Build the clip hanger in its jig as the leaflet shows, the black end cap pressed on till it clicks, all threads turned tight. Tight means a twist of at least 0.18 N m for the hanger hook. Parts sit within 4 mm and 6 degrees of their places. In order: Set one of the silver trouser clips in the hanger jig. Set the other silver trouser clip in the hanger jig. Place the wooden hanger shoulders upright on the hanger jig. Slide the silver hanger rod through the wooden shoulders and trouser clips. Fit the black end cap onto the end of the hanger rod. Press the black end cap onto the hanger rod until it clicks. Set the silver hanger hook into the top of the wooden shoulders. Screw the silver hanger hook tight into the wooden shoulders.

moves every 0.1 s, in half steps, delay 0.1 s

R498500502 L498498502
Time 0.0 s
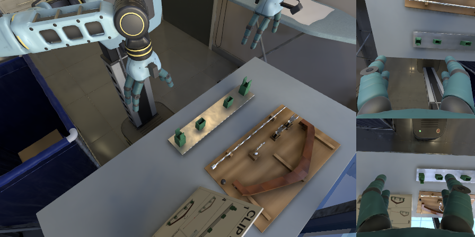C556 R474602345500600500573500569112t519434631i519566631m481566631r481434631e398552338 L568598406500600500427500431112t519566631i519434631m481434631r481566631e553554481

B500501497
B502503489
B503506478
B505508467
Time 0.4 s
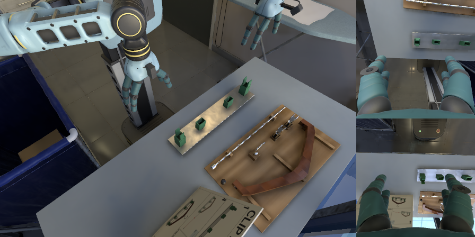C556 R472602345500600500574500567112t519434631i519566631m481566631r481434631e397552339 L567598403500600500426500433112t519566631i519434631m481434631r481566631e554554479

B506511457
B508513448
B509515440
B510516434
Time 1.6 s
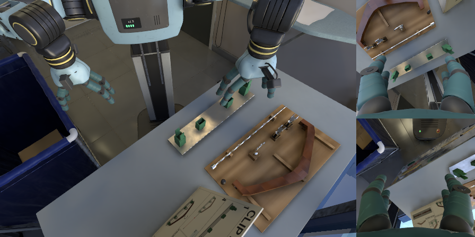C556 R428602341500600500599500514112t519434631i519566631m481566631r481434631e362552377 L539598336500600500401500487112t519566631i519434631m481434631r481566631e571554408

B508514443
B507512451
B506510460
B505507470
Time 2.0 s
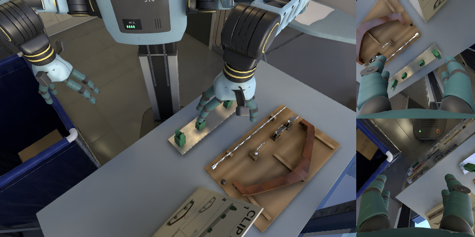C556 R416602344500600500600500497112t519434631i519566631m481566631r481434631e357552392 L524598321500600500400500503112t519566631i519434631m481434631r481566631e567554386

B503505481
hold
hold
hold
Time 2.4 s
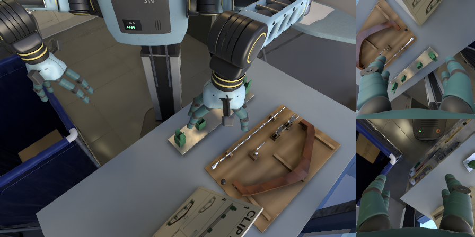C556 R412602345500600500600500492112t519434631i519566631m481566631r481434631e356552398 L520598317500600500400500508112t519566631i519434631m481434631r481566631e565554378

hold
hold
hold
L521510511498484498500t500489500i500511500m500511500r500489500
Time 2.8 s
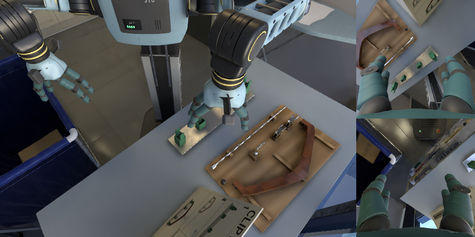C556 R412602346500600500600500492112t519434631i519566631m481566631r481434631e356552398 L520598317500600500400500508112t519566631i519434631m481434631r481566631e565554378

L543518521497466495500t500488500i500512500m500512500r500488500
L562528530495450493500t500489500i500511500m500511500r500489500
L572532533495442491500t500489499i500511499m500511499r500489499
L576536534496436489500t500489500i500511500m500511500r500489500
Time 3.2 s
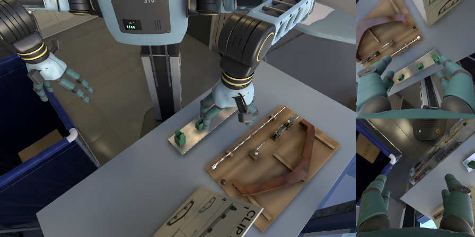C556 R412602346500600500600500492112t519434631i519566631m481566631r481434631e356552398 L529602321504600498402503482089t519552631i519447631m481447631r481553631e572557384

L578536534496436489500t500499500i500501500m500501500r500499500
L578536534496436489500t500491500i500514500m500514500r500486500
L578536534496436489500t500496500i500504500m500504500r500496500
L576536534496436489500
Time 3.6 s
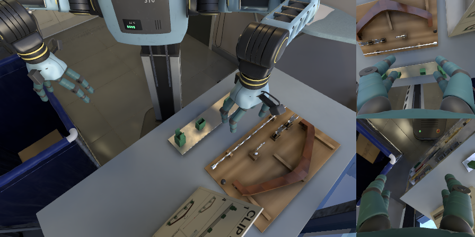C556 R412602346500600500600500492112t519434631i519566631m481566631r481434631e356552398 L543609327511599498417508445068t519543631i519458632m481458632r481542631e580561392

L578538534496436489500t500492499i500511499m500511499r500489499
L576536534496436489500t500501500i500499500m500499500r500500499
L576536534496436489500t500502500i500498500m500498500r500502500
L576536534496438489500i500495500m500495500r500505500
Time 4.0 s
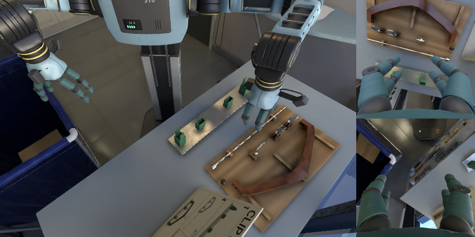C556 R412602346500600500600500492112t519434631i519566631m481566631r481434631e356552398 L556615332516599500441510420063t519540631i519461631m481461631r481539631e584565397

L578536534496438489500
L578536534496436489500
L576536534494436489500
L576536534494436489500
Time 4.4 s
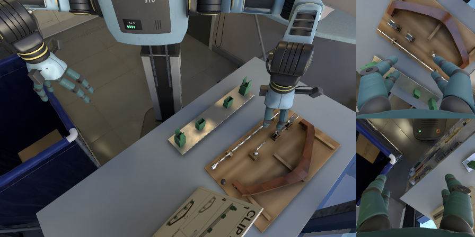C556 R412602346500600500600500492112t519434631i519566631m481566631r481434631e356552397 L572623338522597505483509402069t519543631i519457631m481457631r481542631e589571406

L576536534496436489500
L578536534496436489500
L578536532496438489500
L576536532494438489500
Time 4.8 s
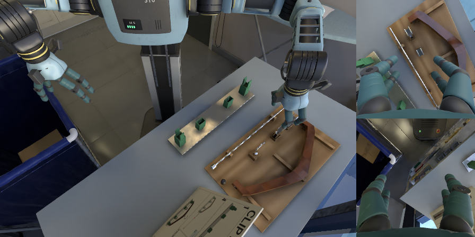C556 R412602346500600500600500492112t519434631i519566631m481566631r481434631e356552397 L584629343524596511518507402069t519543631i519457631m481457631r481542631e590573411

L576540532494438489500
L570554531496442489500
L561566527495448491500
L539572520497466493500
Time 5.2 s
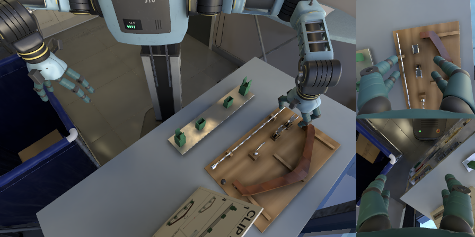C556 R412602346500600500600500492112t519434631i519566631m481566631r481434631e356552397 L598637348524595517553502415069t519543631i519457631m481457631r481542631e591576415

L519566511
L503544505
hold
hold
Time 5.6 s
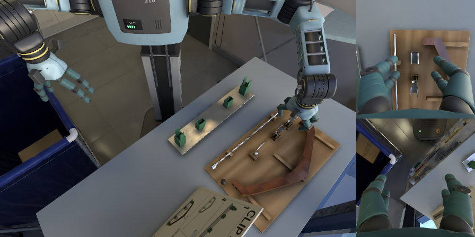C556 R412602346500600500600500492112t519434631i519566631m481566631r481434631e356552397 L601648350524595519562500421069t519543631i519457631m481457631r481542631e591577414

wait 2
L498498502500500500500
hold
L498506502t500488500i500512500m500512500r500488500
L497518504
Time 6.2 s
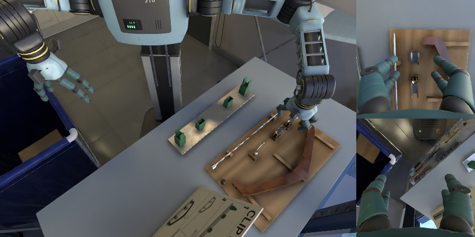C556 R412602346500600500600500492112t519434631i519566631m481566631r481434631e356552397 L601648350524595519562500421069t519543631i519457631m481457631r481542631e591577414

L497528506t500488500i500512500m500512500r500488500
L497534506t500488500i500512500m500512500r500488500
L497532504t500488500i500512500m500512500r500488500
L498524502t500488500i500513500m500513500r500488500
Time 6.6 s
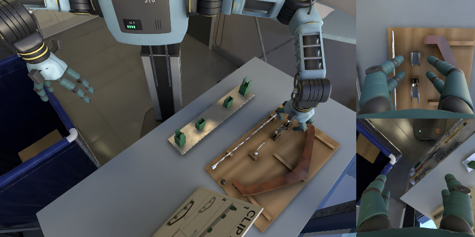C556 R412602346500600500600500492112t519434631i519566631m481566631r481434631e356552397 L601654350524595519562500421038t519526631i519472631m481472631r481528631e591577413

L498512502t500497500i500506500m500506500r500494500
L498504502t500492497i500513496m500513496r500487496
Lt500496500i500505500m500505500r500495500
Lt500492498i500512496m500512496r500489496
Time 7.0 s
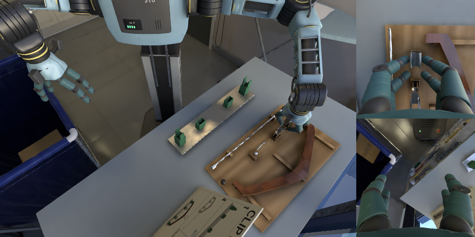C556 R412602346500600500600500492112t519434631i519566631m481566631r481434631e356552397 L601656350524595519562500421020t519518631i519482631m481482631r481518631e590577412

Lt500485494i500523489m500522490r500479490
Lt500480490i500530483m500527484r500474485
Lt500484492i500525487m500516491r500484491
Lt500485494i500523489m500513493r500487494
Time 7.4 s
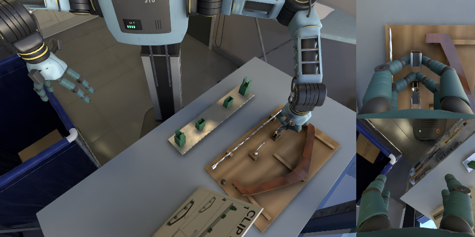C556 R412602346500600500600500492112t519434631i519566631m481566631r481434631e356552397 L601656350524595519562500421012t519514630i519486630m481495627r481506627e591577412

Lt500487495i500521490m500511495r500489495
Lt500488496i500520491m500509496r500490496
Lt500489496i500518492m500508496r500492496
Lt500490496i500517493m500507496r500493497
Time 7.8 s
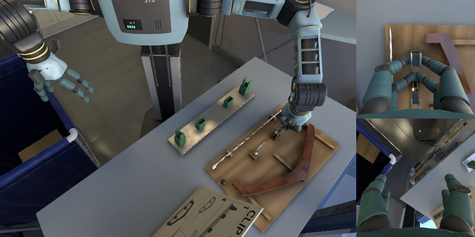C556 R412602346500600500600500492112t519434631i519566631m481566631r481434631e356552397 L601656350524595519562500421012t519514630i519486630m481495627r481506627e591577412

L497496504t500491497i500515494m500506498r500495498
Li500514495m500504498r500496498
L495496503t500492497i500513495r500497498
Lt500493498i500512496m500503499r500498499
Li500511496m500502499
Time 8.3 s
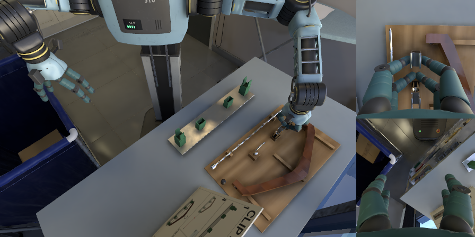C556 R412602346500600500600500492112t519434631i519566631m481566631r481434631e356552397 L601656351524595519562500421013t519514630i519485631m481494628r481507627e591577412

Lt500494498r500499500
L500492502i500510496m500501499
L500466502t500495498i500509497m500500499r500500501
L495436505m500499500
L473418516i500508497
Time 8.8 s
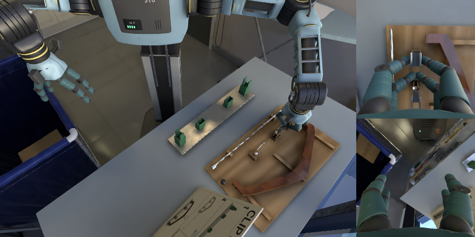C556 R412602346500600500600500492112t519434631i519566631m481566631r481434631e356552397 L601654350524595519562500421013t519515630i519485631m481493628r481508628e591577413

L449418529i500509496r500500499
L423440541500498500500m500501500r500499499
L403466550
L393484555500496500500t500493498i500511496m500503499r500498499
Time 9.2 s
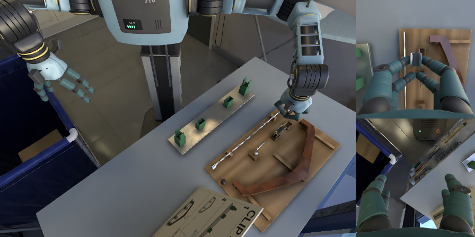C556 R412602346500600500600500492112t519434631i519566631m481566631r481434631e356552397 L593641354524595518562499421013t519515630i519485630m481493628r481508628e592577419

L388492558i500512496m500504499r500497499
L388492558500496500500
L388494560
L388494560502496500500i500510496m500501499r500498499
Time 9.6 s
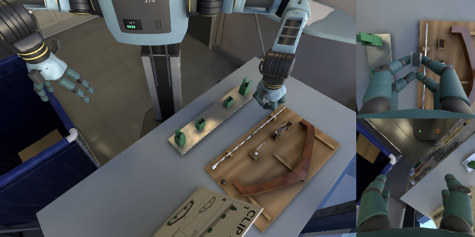C556 R412602346500600500600500492112t519434631i519566631m481566631r481434631e356552397 L574639363525595518563498422013t519515631i519485630m481494628r481507628e592578423

L388494560t500494498i500509497m500499500r500499500
L388496558500496500500t500495498i500508497r500501500
L395502555i500507497m500499500
L421514543
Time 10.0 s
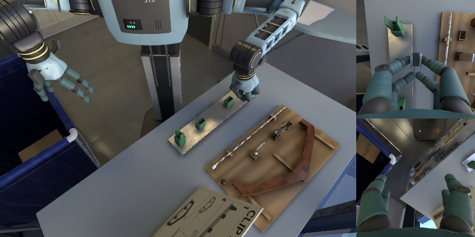C556 R412602346500600500600500492112t519434631i519566631m481566631r481434631e356552397 L555638373526595518564497423013t519515631i519485631m481493628r481508628e592577420

L449526529i500508497
L473524516t500494498i500511496m500502499r500498499
Lt500493498i500512496m500503499r500497499
Lm500504499r500496499
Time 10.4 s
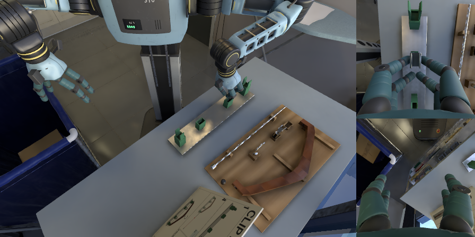C556 R412602346500600500600500492112t519434631i519566631m481566631r481434631e356552397 L544641379526595518565497424013t519515630i519485631m481493628r481508628e591577414

Lm500503499r500497499
Li500511496m500502499r500498499
Lt500494498i500510497m500501500r500499500
Lt500495498i500508497m500499500r500501500
hold
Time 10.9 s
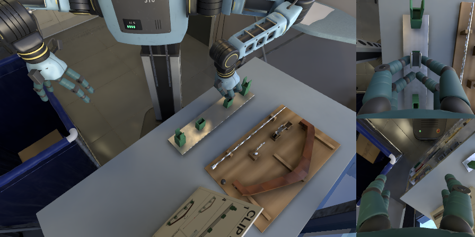C556 R412602346500600500600500492112t519434631i519566631m481566631r481434631e356552397 L544642379525595518565498424013t519515631i519485631m481494628r481507628e591577414

Lt500496499i500507498m500498501r500502501
L500500502
Li500509497m500501500r500499500
Li500508497m500501500r500499500
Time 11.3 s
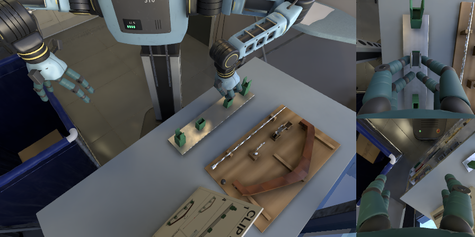C556 R412602346500600500600500492112t519434631i519566631m481566631r481434631e356552397 L544642379525595518565498424014t519515631i519485631m481492629r481509629e591577414

L500500502i500507498m500499500r500500499
Lt500496499i500506498r500502501
Lt500497499i500505498m500497501r500503501
hold
L500500500i500504499m500498501
L502504500i500505498
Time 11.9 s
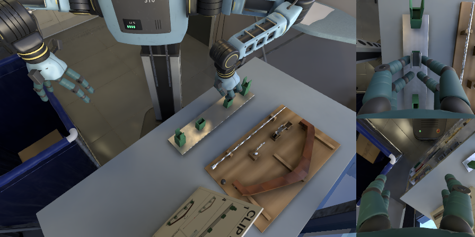C556 R412602346500600500600500492112t519434631i519566631m481566631r481434631e356552397 L544642379525595518565498424014t519515631i519485631m481490629r481511629e591577414

L502512500i500506498
L502522500m500501500
L500532500t500496499r500499500
L500538502
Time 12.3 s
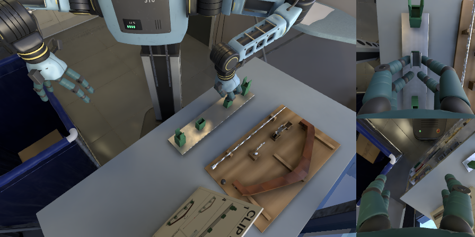C556 R412602346500600500600500492112t519434631i519566631m481566631r481434631e356552397 L544646379525595518565498424014t519515631i519485631m481490630r481511630e591577413

L500532502
Lt500497499i500505498m500499500r500501500
L500506502i500504499
Lt500498499m500498500r500502500
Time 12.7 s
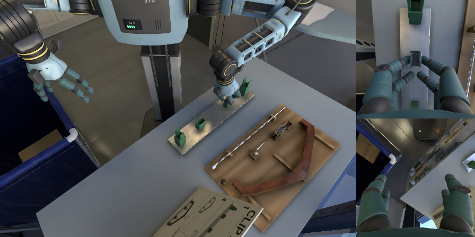C556 R412602346500600500600500492112t519434631i519566631m481566631r481434631e356552397 L544650379525595518565498424014t519515631i519485631m481490630r481511630e590578412

Li500503499
Li500505498
Lt500499500i500503499
L500502502t500499500i500499500m500501500r500499500
L500482502t500502500i500497500m500499500r500502500
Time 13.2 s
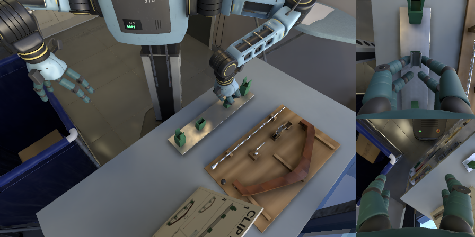C556 R412602346500600500600500492112t519434631i519566631m481566631r481434631e356552397 L544650379525595518565498424015t519516631i519485631m481489630r481512630e590578412

L500448500500500502500t500504500i500495500m500496500r500504500
L519428485497500504500t500511500i500490500m500488501r500511501
L547434457495502509500t500521500i500479500m500476501r500523501
L573454432490502513500t500523500i500478500m500473501r500526501
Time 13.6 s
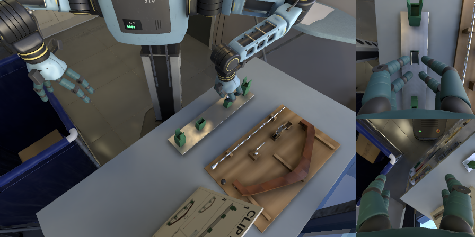C556 R412602346500600500600500492112t519434631i519566631m481566631r481434631e356552397 L546642377523596517565498424029t519523631i519477631m481482630r481518630e592577417

L590472414490502515500
L597484409487504516500m500488500r500512500
L599488408487504516500
L601490408485504516500i500498500
